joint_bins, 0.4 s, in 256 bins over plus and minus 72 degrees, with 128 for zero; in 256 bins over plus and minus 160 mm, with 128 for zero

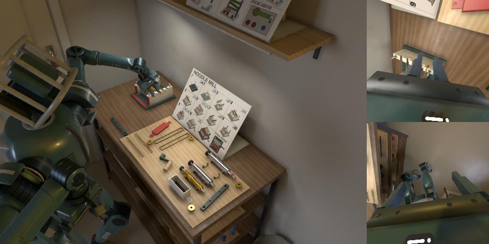R joints 128 70 -90 129 -56 108 -100, 281 -266 1114, -1 0 -100, -26 -97 0, 110. L joints 70 119 -81 112 -99 62 -47, 269 617 939, 26 26 -93, -66 -66 -37, 26. Torso joints 364. Base. Camera 610 -654 1854, -11 75 -65, 99 14 0

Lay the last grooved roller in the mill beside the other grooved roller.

128 128 128 128 128 128 128 255 126 110 134 141 121 143 157 61 128 128 128 128
